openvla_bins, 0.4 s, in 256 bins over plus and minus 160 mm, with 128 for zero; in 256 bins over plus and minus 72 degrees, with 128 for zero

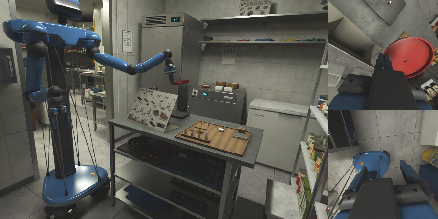R -691 103 1256, 8 98 19, -46 20 -87, 94. L 63 -222 1529, 17 96 23, 98 -15 -11, 5. Base. Camera 1383, 5 -96 -26

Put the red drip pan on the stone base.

128 128 128 128 128 128 255 128 128 128 128 128 128 0 120 202 122
